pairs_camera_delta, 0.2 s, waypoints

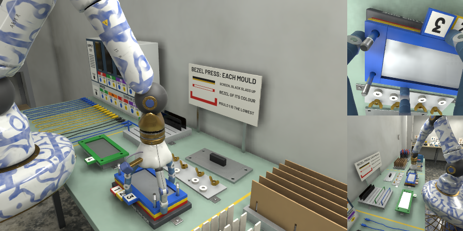R -49 197 684, 1 94 35, -39 -32 86, 118, tips 0 -66 149, 59 32 148, -60 34 148. Base. Camera 473, -2 -94 -35

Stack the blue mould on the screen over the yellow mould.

position x=+0 y=+0 z=+0 rotation rx=+0.3 ry=+0.3 rz=-0.7 grip=+8 thumb thumb_x=+0 thumb_y=-5 thumb_z=+0 index index_x=+4 index_y=+2 index_z=+0 middle middle_x=-3 middle_y=+2 middle_z=+0 | base forward=+0 left=+0 turn_left=+0.0
